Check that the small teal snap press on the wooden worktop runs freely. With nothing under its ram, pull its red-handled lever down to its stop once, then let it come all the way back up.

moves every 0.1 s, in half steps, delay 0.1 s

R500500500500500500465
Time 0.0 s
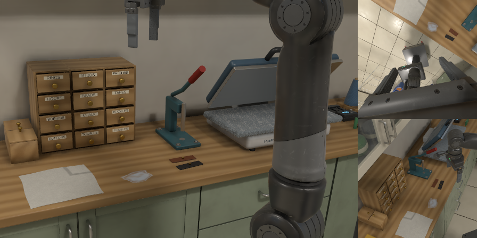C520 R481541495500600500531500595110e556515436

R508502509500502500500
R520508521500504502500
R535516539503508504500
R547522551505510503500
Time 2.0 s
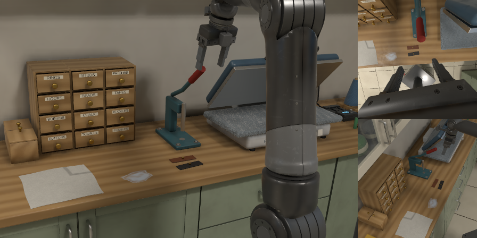C520 R526569565485596524582498557075e553517451

R497514539507520507500
R494508525505514505500
R494504513
R496500503502502500500
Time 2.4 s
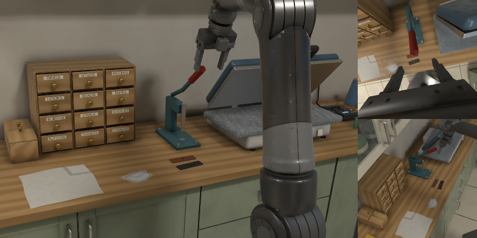C520 R525572572484594530589500545075e551518456

hold
hold
R498502502500500500492
R492514515
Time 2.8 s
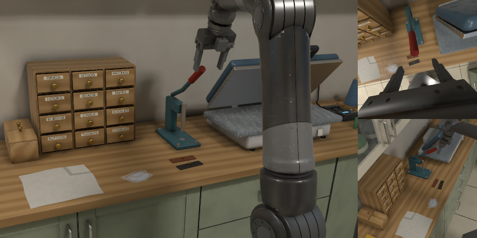C520 R525572572485594531589500545075e551518456

R487526529500500500478
R481538542
R478546548500500500480
R477544546
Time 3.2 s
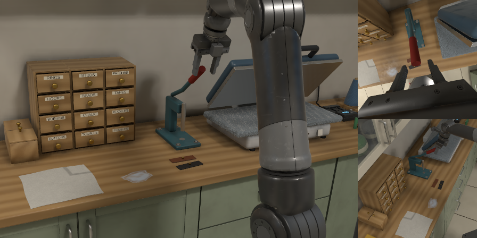C520 R521578579485594530589500545050e548519461

R482534540500500500495
R488524526
R493516517
hold
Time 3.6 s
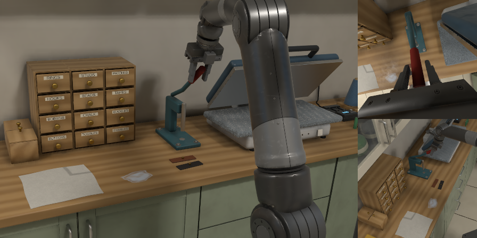C520 R518585586485594530589500545041e543523470

R498502502
R500498500502500500460
hold
hold
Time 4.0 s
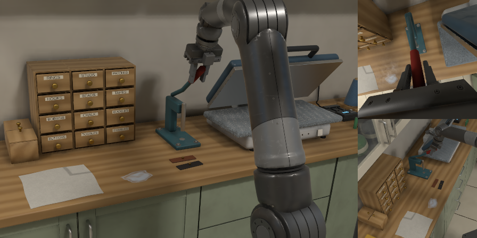C520 R517585587485594531589500545027e543523471

hold
R500500500
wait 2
R501508496504500501500
R505516493509500505500
R506524489513500506500
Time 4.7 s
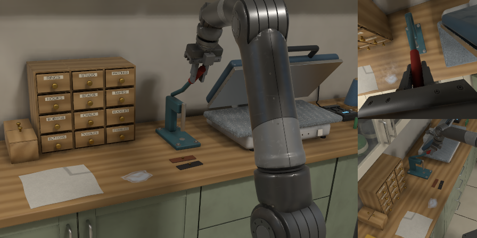C520 R518586587484593532589500545024e543523470

R506528489515500508500
R506534489518500509500
R506538489520500511500
R506542489520500511500
